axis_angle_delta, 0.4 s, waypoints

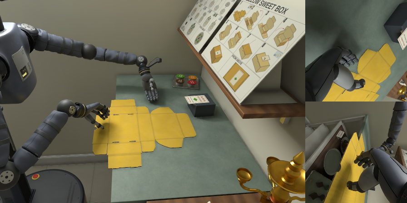R 431 -50 33, 66 -2 -75, 9 99 6, 55, tips 15 12 124, 21 82 126, 4 82 125, -12 82 122, -27 84 109. L 705 141 68, 4 -98 -17, -37 -17 91, 52, tips 15 -14 124, 21 -80 125, 4 -81 125, -12 -81 122, -28 -83 109. Base. Camera 534 -965 717, 12 84 -53, 99 -12 4

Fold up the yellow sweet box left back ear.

right position: -0.2 0.4 -0.2; rotation: -0.20 -0.39 0.90 1.2; gripper: 5.5; thumb: 0.0 0.0 0.0; index: 0.0 0.0 0.0; middle: 0.0 0.0 0.0; ring: 0.0 0.0 0.0
left position: 0.4 0.0 -0.3; rotation: -0.56 0.44 0.70 3.8; thumb: 0.0 0.0 0.0; index: 0.0 0.0 0.0; middle: 0.0 0.1 0.0; ring: 0.0 0.0 0.0; little: 0.0 -0.1 0.0
base: 0.0 0.0 0.0
